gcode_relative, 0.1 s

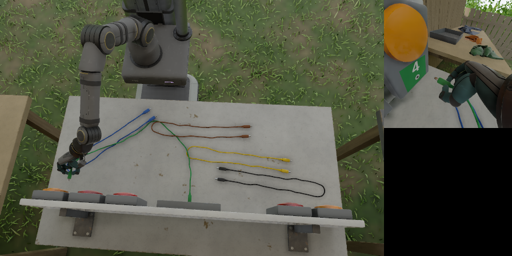R 630 -208 83, 56 0 -83, 0 -100 0, 2, tips 15 28 90, 15 48 91, 5 37 53. Base. Camera 788 295 1120, -33 -5 -94, -7 100 -4

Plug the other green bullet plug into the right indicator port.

G91 G1 X5.2 Y0.1 Z-3.2 A0.0 B0.0 C0.0 S0.0
M100 (index) 0.9 -1.0 -1.2
